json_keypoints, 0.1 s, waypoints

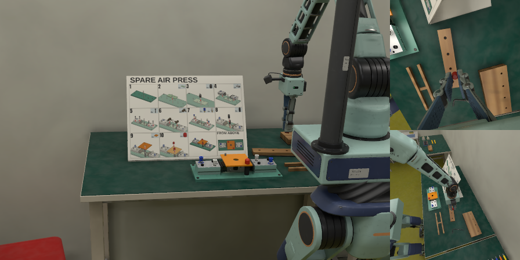R 469 43 107, 1 -1 -100, 100 0 1, 15. Base. Camera -1107 630 649, 93 -15 -33, -15 -99 3
{"arm": {"points": [468.3, 43.6, 227.3, 452.1, 42.6, 107.2, 486.7, 42.6, 107.5]}, "base": [0.0, 0.0, 0.000]}

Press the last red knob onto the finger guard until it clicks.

{"arm": {"points": [445.0, 86.6, 227.3, 435.7, 86.6, 107.3, 455.7, 86.6, 107.4]}, "base": [0.3, 0.2, 0.000]}
